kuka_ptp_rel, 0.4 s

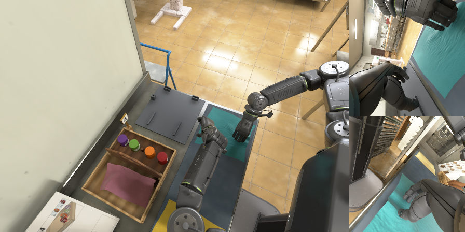R joints 59 85 -85 127 107 -50 -66, 319 -246 27, 0 0 -100, -4 100 0, 23, tips 12 22 104, 18 57 106, 4 58 106, -11 58 102, -23 60 92. L joints 85 11 -96 98 48 -48 9, 504 -143 111, 50 2 -87, -9 100 -3, 50, tips 13 -8 104, 18 -70 105, 3 -71 105, -11 -71 102, -23 -73 92. Torso joints 757. Base. Camera 391 239 857, 29 -44 -85, -86 -51 -3

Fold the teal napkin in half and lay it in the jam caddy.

R: PTP_REL {A1 -1.01, A2 -0.75, A3 -0.58, A4 -1.11, A5 -0.46, A6 1.03, A7 -0.90}
R: GRIP(23.8)
L: PTP_REL {A1 0.00, A2 -0.02, A3 -0.01, A4 -0.05, A5 0.03, A6 0.02, A7 -0.03}
L: GRIP(50.2)
